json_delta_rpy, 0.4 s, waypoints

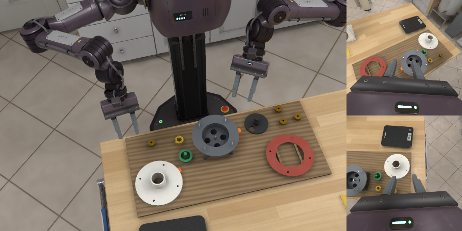R 477 -283 226, 54 6 -84, 14 -99 2, 44. L 444 96 261, 59 -37 -72, -54 -84 -1, 40. Base. Camera 1159 -160 1366, -53 2 -85, 17 98 -8

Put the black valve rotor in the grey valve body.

{"right": {"position": {"x": -5.1, "y": 59.3, "z": -60.0}, "rotation": {"roll": 0.6, "pitch": 0.6, "yaw": 3.3}}, "left": {"position": {"x": 27.5, "y": 6.1, "z": -42.8}, "rotation": {"roll": 0.3, "pitch": 6.0, "yaw": 26.5}}, "base": {"forward": 0.1, "left": -0.1, "turn_left": 0.0}}
